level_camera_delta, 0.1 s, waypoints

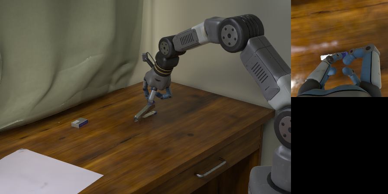R 9 567 1504, -31 87 39, 94 35 -4, 6, tips 0 1 123, 19 0 91, 0 20 91, -19 0 91. Camera 631, 0 35 94, 100 1 0

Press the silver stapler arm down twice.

R505510505500499501499t500499500i499500501m500500500r501500501
